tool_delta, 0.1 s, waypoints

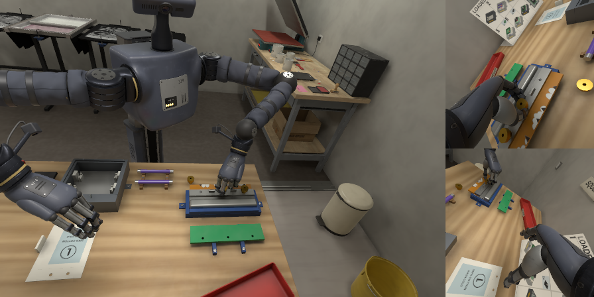R -279 474 295, 0 100 0, 100 0 -8, 96, tips 15 -12 123, 21 106 124, 4 106 125, -13 107 122, -28 104 102. L 83 603 544, 1 100 0, 38 0 93, 19, tips 15 -30 124, 24 -63 125, 7 -65 125, -10 -43 56, -22 -42 50. Base. Camera 670, 8 61 78, 99 -13 0

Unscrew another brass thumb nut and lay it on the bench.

R500500500500500501500 L499499501500500461485t502487496i499507498m499506498r500500500l501501501 B500500500
